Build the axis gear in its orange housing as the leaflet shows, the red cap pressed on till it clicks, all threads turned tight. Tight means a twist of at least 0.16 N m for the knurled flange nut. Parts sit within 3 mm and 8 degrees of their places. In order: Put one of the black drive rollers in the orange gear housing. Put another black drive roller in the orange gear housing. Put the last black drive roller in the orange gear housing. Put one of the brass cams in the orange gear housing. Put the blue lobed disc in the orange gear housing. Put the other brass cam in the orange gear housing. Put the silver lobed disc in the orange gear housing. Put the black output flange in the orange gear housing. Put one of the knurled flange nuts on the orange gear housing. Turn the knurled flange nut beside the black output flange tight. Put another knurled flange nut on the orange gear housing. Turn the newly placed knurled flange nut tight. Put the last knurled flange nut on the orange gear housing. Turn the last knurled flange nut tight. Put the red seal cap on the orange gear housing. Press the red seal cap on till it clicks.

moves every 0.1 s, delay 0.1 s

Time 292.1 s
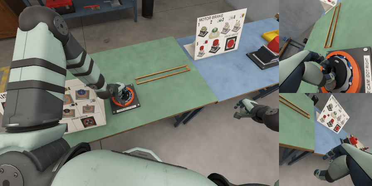C561 R612636303500600500537500593020t512516604i513562605m505536562r492534555e601522255 L473659340500600500463500407027t518476603i520436606m505435605r492466555e444543317 E512560

L487501490500498501500t494517502
L490502490499487501500t493521503
L494502495500475500500t489517501
L499500499500469500500t495501500
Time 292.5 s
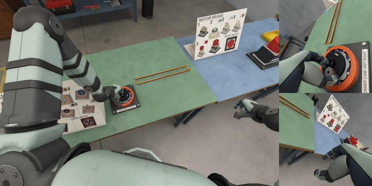C561 R612636303500600500537500593020t512516604i513562605m505536562r492534555e601522255 L469660337500600500475500403042t517490605i520436605m505435605r492466555e447544317 E512560

L501500500500467501500t497495499
L501500501500465501500t499493500
L500500501501463501500
L498500500501457501500t500498500
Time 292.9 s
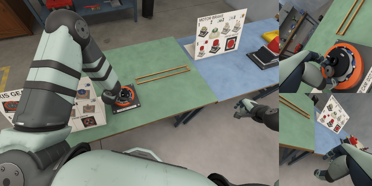C561 R612636303500600500537500593020t512516604i513562605m505536562r492534555e601522255 L469660337500600500516500401040t513488605i520436605m505435605r492466555e459546317 E512560

L498500500500451501500
L499499500500447500500
L500499499501446500500
L499499499500446501500
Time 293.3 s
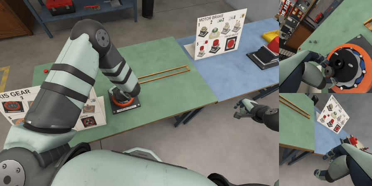C561 R612636303500600500537500593020t512516604i513562605m505536562r492534555e601522255 L469660338501600500574500433038t513486605i520436605m505435605r492466555e470551316 E512560

L499500499500446501500
L499500499500446500500e500518504
L499500499500447500500
L499499499500461500500e500512502
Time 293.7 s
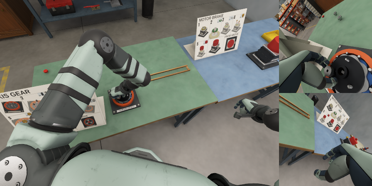C561 R612637303500600500537500593020t512516604i513562605m505536562r492534555e601522255 L469660337500600501599500516038t513486605i520436605m505435605r492466555e470560318 E512560

L499500498499483500500
hold
hold
Lt500499500i500501500m500501500
